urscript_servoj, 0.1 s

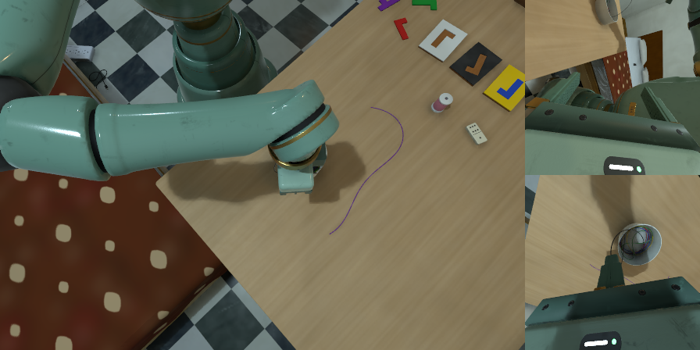R joints 65 89 -72 113 112 -92 35, 366 -465 153, 0 1 -100, -28 96 1, 0. L joints 62 43 -72 105 143 -70 4, 372 34 191, -37 -82 -43, -61 -14 78, 110. Torso joints 320. Camera 387 -608 666, -13 23 -96, 97 23 -8
servoj([1.1304, 1.5615, -1.2481, 1.9697, 1.9478, -1.6010, 0.6149]) # right
rq_move(255) # right
servoj([1.0767, 0.7539, -1.2620, 1.8299, 2.4971, -1.2153, 0.0669]) # left
rq_move(0) # left
set_torso([0.320])

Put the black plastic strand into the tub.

servoj([1.2627, 1.4123, -1.3543, 1.8513, 1.9340, -1.6453, 0.1522]) # right
servoj([1.0786, 0.7548, -1.2614, 1.8321, 2.4984, -1.2159, 0.0684]) # left
set_torso([0.319])
